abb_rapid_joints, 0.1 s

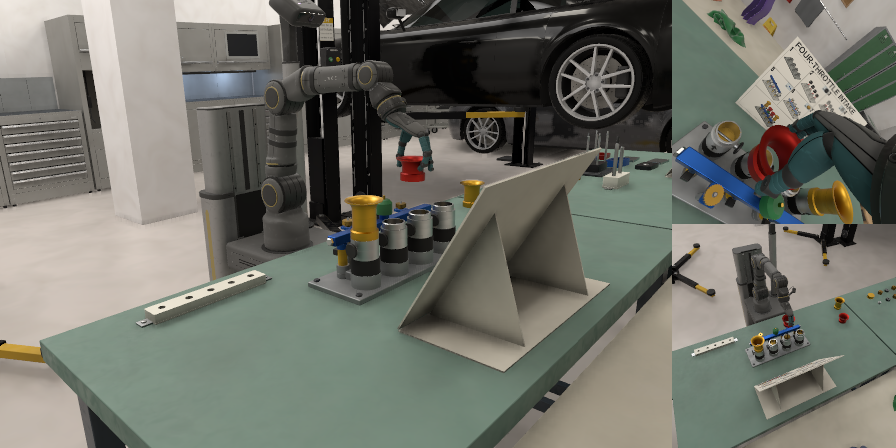R joints -2 -1 -1 89 -5 56 8, 502 10 220, -1 0 -100, 100 -10 -1, 64, tips 12 -2 105, 18 83 106, 3 66 105. Torso joints 431. Base. Camera 1188 -921 419, -68 68 -28, 71 70 -4
MoveAbsJ [-1.8,-1.3,-0.6,89.3,-4.9,55.8,8.1], vmax, fine, tool0;
g_MoveTo 63.9;
Set_thumb [12.2,-1.6,104.8];
Set_index [17.5,83.3,106.1];
Set_middle [3.1,66.5,104.9];
Set_torso [430.5];
Set_base [0.0,0.0,0.0];

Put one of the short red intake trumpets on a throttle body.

MoveAbsJ [5.5,5.5,-6.4,83.0,14.6,56.9,-24.0], vmax, fine, tool0;
g_MoveTo 49.1;
Set_thumb [12.0,9.5,106.1];
Set_index [17.3,76.9,107.6];
Set_middle [3.2,62.4,104.8];
Set_base [0.1,0.0,0.0];
